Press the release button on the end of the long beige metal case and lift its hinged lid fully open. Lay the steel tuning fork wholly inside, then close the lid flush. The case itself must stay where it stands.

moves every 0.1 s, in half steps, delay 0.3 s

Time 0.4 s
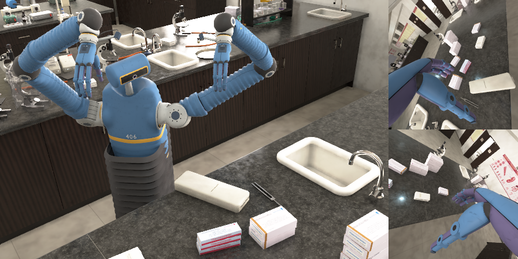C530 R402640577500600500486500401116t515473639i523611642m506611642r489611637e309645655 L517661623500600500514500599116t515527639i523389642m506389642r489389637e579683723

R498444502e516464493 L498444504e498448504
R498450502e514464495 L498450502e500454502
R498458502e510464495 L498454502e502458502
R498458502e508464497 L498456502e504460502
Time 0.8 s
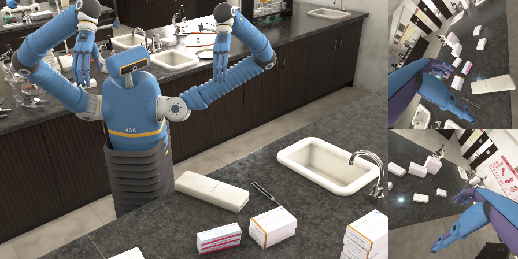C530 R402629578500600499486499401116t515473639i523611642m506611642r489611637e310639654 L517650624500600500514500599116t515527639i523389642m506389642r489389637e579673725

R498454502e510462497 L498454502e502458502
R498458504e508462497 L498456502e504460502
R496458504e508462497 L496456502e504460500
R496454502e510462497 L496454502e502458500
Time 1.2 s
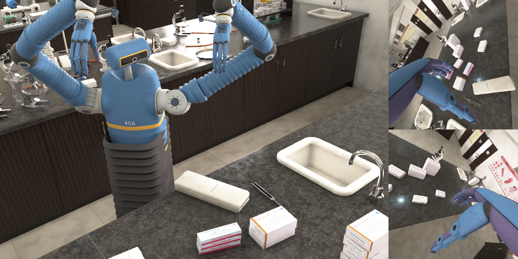C530 R402621578500600499486499401116t515473639i523611642m506611642r489611637e311631654 L517642624500600500514500599116t515527639i523389642m506389642r489389637e578662727

R496456500e510464495 L496456502e504460500
R498458502e508462497 L498456502e504460500
R498456502e508462497 L498454502e504460500
R496456502e510462495 L498454504e504460498
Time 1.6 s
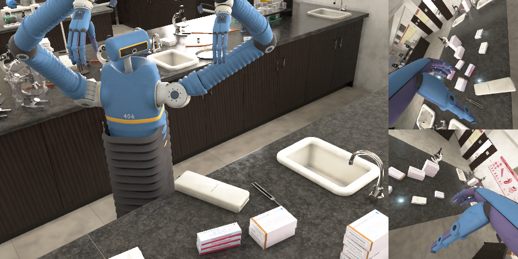C530 R402611578500600500486500401116t515473639i523611642m506611642r489611637e312622654 L517632624500600500514500599116t515527639i523389642m506389642r489389637e578652728

R496456502e508462495 L498456504e504462498
R496458502e506462494 L496458502e504462498
R498456502e508462495 L496454502e502458498
R496458502e508462495 L496456502e504460496
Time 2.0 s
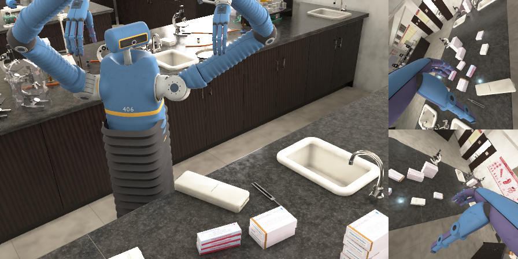C530 R402602577500600500486499401116t515473639i523611642m506611642r489611637e312614654 L517623624500600500514500599116t515527639i523389642m506389642r489389637e578642728

R496458502e508462495 L498456502500500500500e504462496
R496458502e508464493 L498458502e504464496
R498462502e507466490 L498460502e506466494
R498472502e503470488 L498470502e510474495
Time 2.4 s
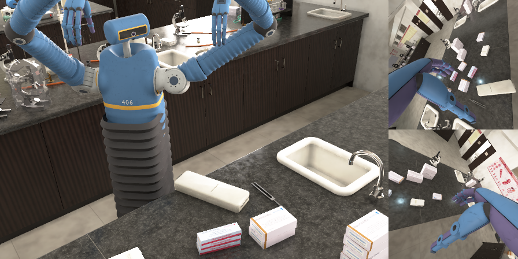C530 R402594577500600500486500401116t515473639i523611642m506611642r489611637e312605654 L517615623500600500514500599116t515527639i523389642m506389642r489389637e578632729

R498484504e503482490 L498482502e508486495
R496492504 Le504500494
hold
hold
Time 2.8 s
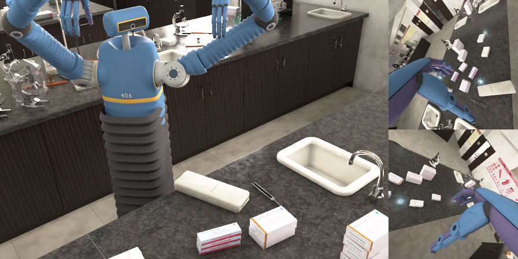C530 R402587576500600499486499401116t515473639i523611642m506611642r489611637e312598653 L517607623500600500514500599116t515527639i523389642m506389642r489389637e578624728

hold
R498494506
hold
L496496502
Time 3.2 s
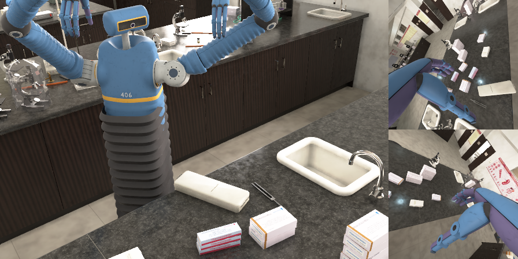C530 R402587576500600500486500401116t515473639i523611642m506611642r489611637e311598652 L517607623500600500514500599116t515527639i523389642m506389642r489389637e579624728

L496500498500502498500
L496504494502506498500
L497508488502508500500e510516475
L499512484502510500500e514522469
L501518478502512498500e514524465
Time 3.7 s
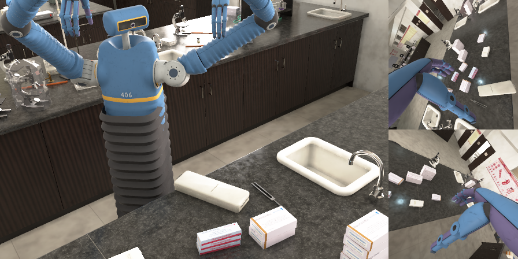C530 R402587576500600499486499401116t515473639i523611642m506611642r489611637e311598652 L517607623500600500514500599116t515527639i523389642m506389642r489389637e579624728

L500524474502514498500e512524463
L500530472502516498500e515530459
L500532470502518498500e515534457
L502536466502520500500e517542453
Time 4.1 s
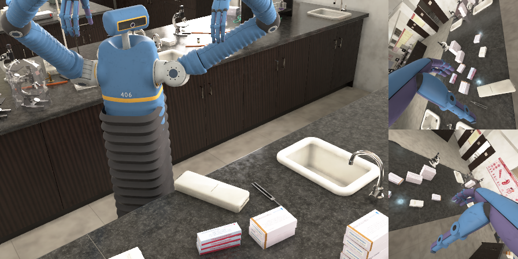C530 R402586576500600500486499401116t515473639i523611642m506611642r489611637e311597652 L517611618501600502522498598116t515527639i523389642m506389642r489389637e580626723

L504544462504522500500e517546451
L508548460504522500500e517550451
L508552460502522500500e517556453
L510558461500524502500e517562455
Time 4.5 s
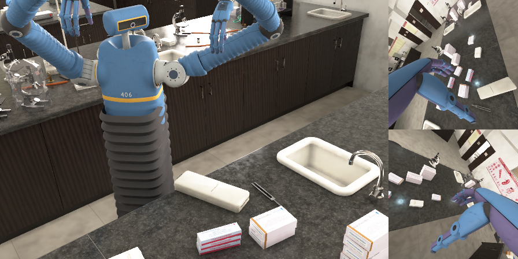C530 R402587576500600499486499401116t515473639i523611642m506611642r489611637e311597652 L518619611502600503534496594116t515527639i523389642m506389642r489389637e583632714

L514562463502524502500e517564459
L518566463502522502500e516568461
L520570465500522504500e516574465
L524574465498522504500e516580471
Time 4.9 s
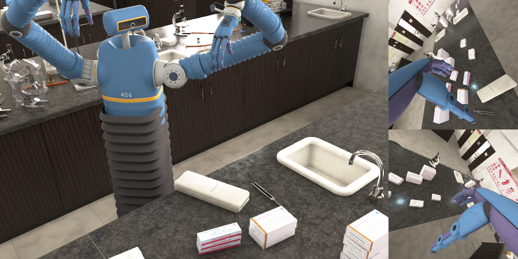C530 R402587576500600500486500401116t515473639i523611642m506611642r489611637e311597652 L520631602503600505550494586116t515527639i523389642m506389642r489388637e586643705

L528578470498522504500e513578477
L532582474498520504500e513582485
L533582478498518504500e511580489
L535582482498516506500e510578499
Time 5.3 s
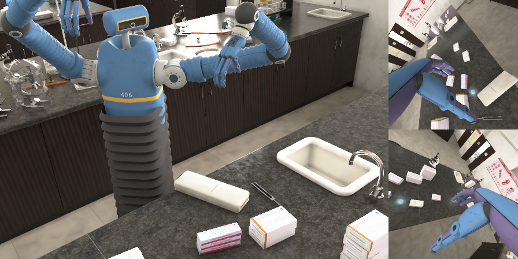C530 R402586576500600499486499401116t515473639i523611642m506611642r489611637e311597652 L525647594501600505564495577116t515527639i523389642m506389642r489388637e589658698

L539582486498516506500e510574507
L541582491496514504500
L540582495496512504500
L542580501496512504500e507566520
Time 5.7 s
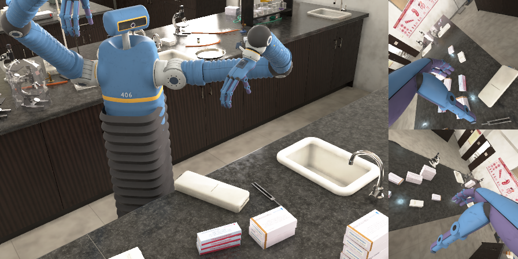C530 R402587576500600499486499401116t515473639i523611642m506611642r489611637e311597653 L532663588499600504573498568116t515527639i523389642m506389642r489388637e592674696

L544578505496510504500e504558526
L546578509496508502500e504556534
L545572513496508502500e502552532
L541562515496506502500e500544528
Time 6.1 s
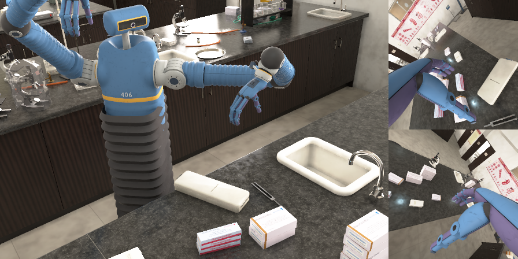C530 R402586576500600499486499401116t515473639i523611642m506611642r489611637e311597653 L542683586495600502580503560116t515527639i523389642m506389642r489388637e593689699

L539558516496504502500e500540532
L537554518496504500500e500532532
L533548518498504500500e500526532
L531540518498502500500e500522530
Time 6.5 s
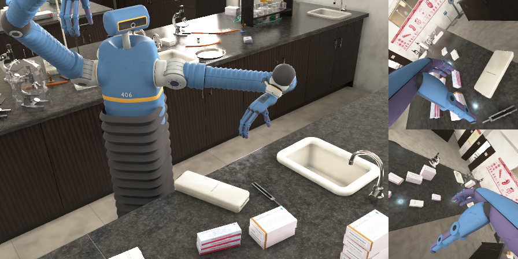C530 R402586576500600499486499401116t515473639i523611642m506611642r489611637e311597653 L551700587493600499583507555116t515527639i523389642m506389642r489388637e594701706

L527534518498502500500e498520524
L523530515498502500500e499516520
L517518513e499510516
L511516513e499508512
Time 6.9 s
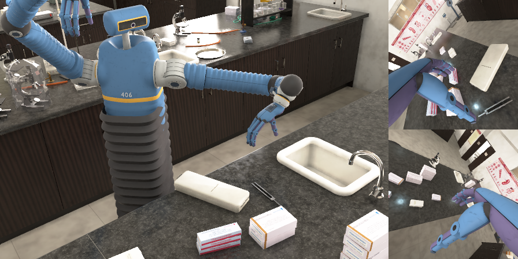C530 R402586576500600499486499401116t515473639i523611642m506611642r489611637e311597653 L559711591492600497585508553116t515527639i523389642m506389642r489388637e594707713

L507508508
hold
hold
hold
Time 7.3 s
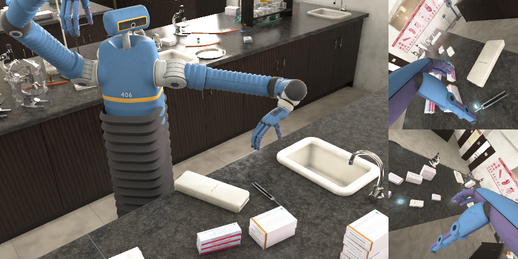C530 R402586576500600500486499401116t515473639i523611642m506611642r489611637e311597652 L564717593492600496585509552116t515527639i523389642m506389642r489388637e594710717

hold
hold
L496492506
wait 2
L498494504
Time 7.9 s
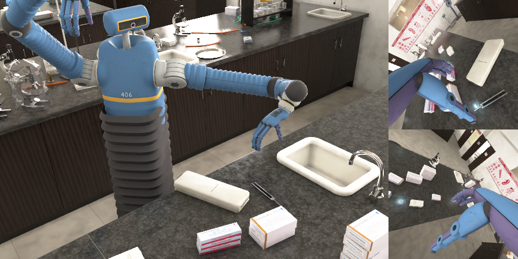C530 R402586576500600500486500401116t515473639i523611642m506611642r489611637e311597652 L564718593492600496585509552116t515527639i523389642m506389642r489388637e593711718

hold
hold
R498498504
R502500504502500498500
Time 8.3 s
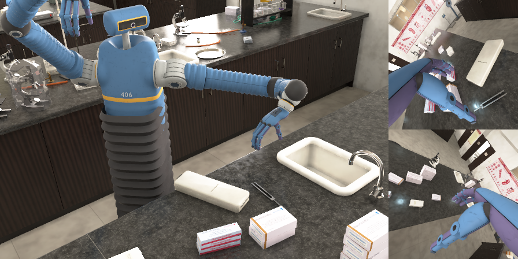C530 R402586576500600500486499401116t515473639i523611642m506611642r489611637e311597652 L564717594492600496585509552116t515527639i523389642m506389642r489388637e593711718

R510506503502500494500
R518514503503498488500e509510489
R528524504505498484500e505512488
R538530506507498478500e503514484
R548534509510498473500e503516482
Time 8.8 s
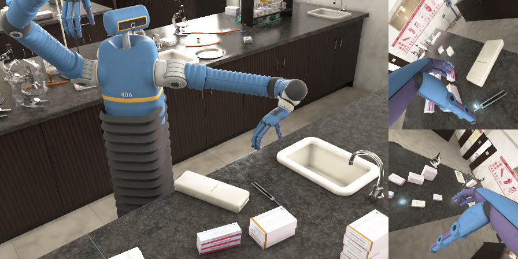C530 R404588576503600501486501401116t515473639i523611642m506611642r489612637e311598652 L564717594492600496585509552116t515527639i523389642m506389642r489388637e593711718

R555540513512500469500e499522480
R563546518516500465500e500528476
R569546524521502459500e498530474
R574546531527504454500e496532474
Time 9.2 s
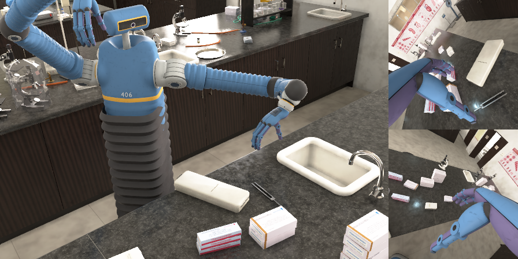C530 R414595578519598507488509401116t515473639i523611642m506611642r489612637e310601650 L564717594492600496585509552116t515527639i523389642m506389642r489388637e593711718

R578546539535506452500e494536472
R577542547541508448500e494538472
R577538553549512447500e490544469
R575534557557516447500e490548467
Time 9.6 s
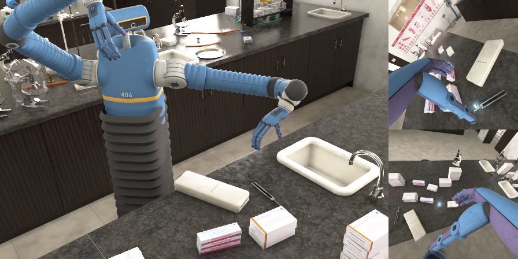C530 R432605583547585522492529405116t515473639i523611642m506611642r489612637e307607645 L564717594492600496585509552116t515527639i523389642m506389642r489388637e593711718

R570526559567518448500e490550467
R562520558577522449500e488554469
R553514553585524453500e488558469
R543510549593526458500e488560469
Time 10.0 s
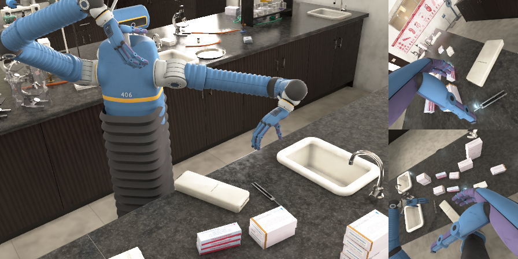C530 R450612595577549542501564423116t515473639i523611642m506611642r489612637e303615640 L564717594492600496585509552116t515527639i523389642m506389642r489388637e593711718

R536508540601526462500e488560469
R528512528608528467500e488564469
R525522512612528473500e494562472
R530544496609530481500e506560470
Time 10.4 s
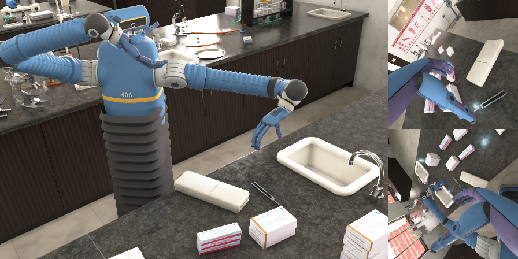C530 R463612606592493539518595474116t515473639i523611642m506611642r489612637e299626635 L564717594492600496585509552116t515527639i523389642m506389642r489388637e593711718

R539564482603530486500
R541578479601530490500
R537590478601530494500e526550470
R531600484600528496500
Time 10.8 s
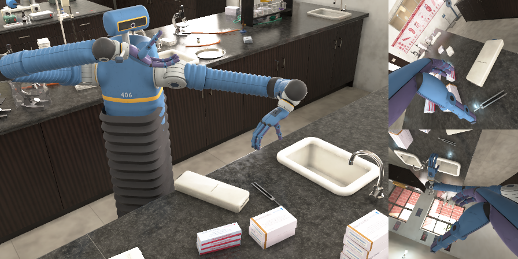C530 R469616605592462503535587536116t515473639i523611642m506611642r489612637e296637630 L564717594492600496585509552116t515527639i523389642m506389642r489388637e593711718

R525606490601528494500
R518614495598528496500
R514616501594528496500
R510620507592530498500e529548478
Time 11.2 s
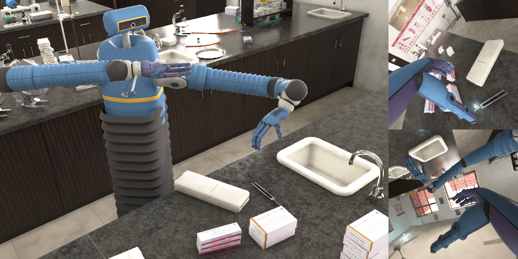C530 R478639597584477451554532578116t515473639i523611642m506611642r489612637e299648625 L564717594492600496585509552116t515527639i523389642m506389642r489388637e593711718

R505620514590530498500e529538482
R501616522584530497500e527536484
R496614528580530497500e529540484
R492608534574530497500e525538486
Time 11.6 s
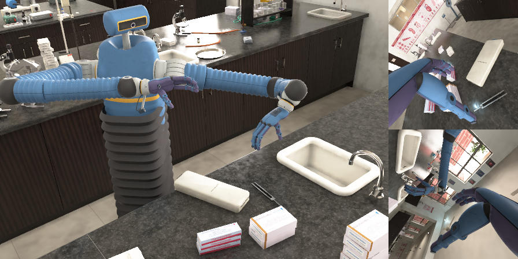C530 R481667595571518432571477567116t515473639i523611642m506611642r489612637e303658620 L564717594492600496585509552116t515527639i523389642m506389642r489388637e593711718

R488604535570530498500e525534488
R486596537564530500500e525528490
R484586539558528500500e523530489
R484578539552528499500e521530489
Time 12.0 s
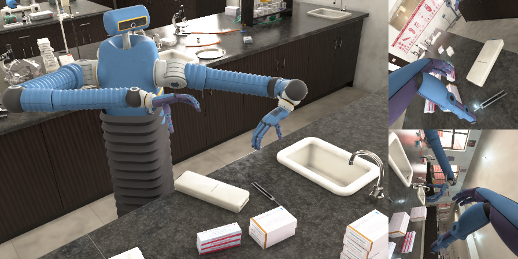C530 R479694601557555439580446526116t515473639i523611642m506611642r489612637e307667617 L564717594492600496585509552116t515527639i523389642m506389642r489388637e593711718

R484566537544526501500e523522491
R482566537540524503500e524520494
R484558533534522502500e520520493
R484540529528520502500e520512495
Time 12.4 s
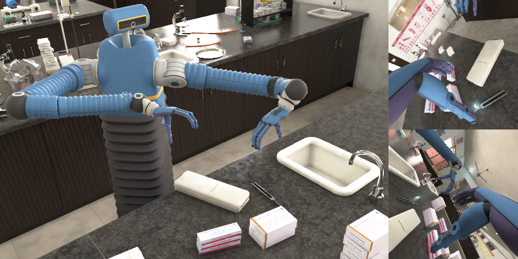C530 R476713609547577457581443485116t515473639i523611642m506611642r489612637e309674616 L564717594492600496585509552116t515527639i523389642m506389642r489388637e593710718

R484532525522516501500e516512495 Le500496498
R487528521518512501500e516512497
R491512515512510501500e514502497 Le500490500
R493516512508506501500
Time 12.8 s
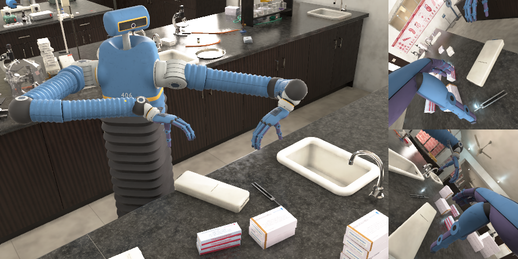C530 R472726616540587470577451459116t515473639i523611642m506611642r489612637e312678615 L564717594492600496585509552116t515527639i523389642m506389642r489388637e593711717

R498496504502502500500
hold
hold
L498494502
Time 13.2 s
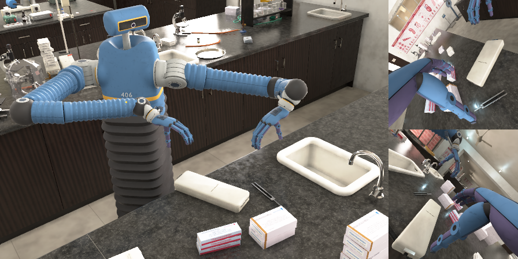C530 R471729619538589475574454451116t515473639i523611642m506611642r489612637e312680614 L564716594492600496585509552116t515527639i523389642m506389642r489388637e593711718

hold
hold
R498494504
R496492506
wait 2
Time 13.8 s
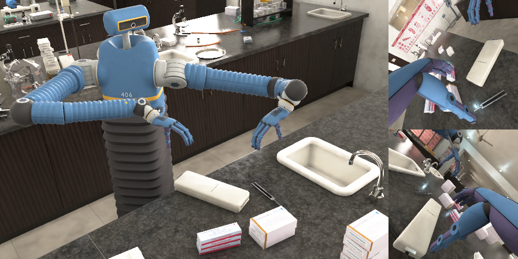C530 R471730619538589475574455451116t515473639i523611642m506611642r489612637e312680614 L564717594492600496585509552116t515527639i523389642m506389642r489388637e593711718

hold
R496508504498500498500t500503501i500497500m500497500r500497500 L498514502t500497501i500503500m500503500r500503500
R496520504494500494500t500506502i500493500m500493500r500493500 L498534502t500494502i500507500m500507500r500507500
R494526506495500492500t500509502i500491500m500490500r500490500 L498548504498500500500t500491502i500510500m500510500r500510500
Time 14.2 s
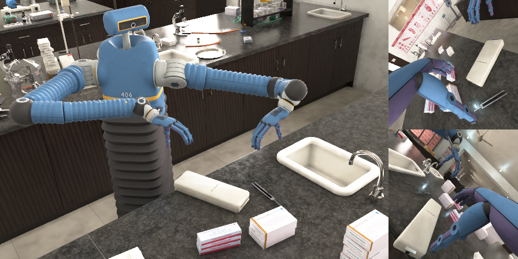C530 R470730619538589475574455451116t515473639i523611642m506611642r489612637e312680614 L564717594492600496585509552116t515527639i523389642m506389642r489388637e593711718

R494526506495500492500t500510501i500490500m500489500r500490500e496556500 L498556504t500490501i500510500m500511500r500510500e497514516
R494526504495500492500t500509503i500490500m500489500r500490500e498554502 L498562504t500491502i500510500m500511500r500510500e499508518
R496526506495500492500t500508502i500489500m500490500r500489500e498558504 L498562502t500492502i500510500m500510500r500511500e499508512
R496528506495500490500t500511500i500489500m500490500r500489500e496564506 L500562502t500489501i500511500m500510500r500511500
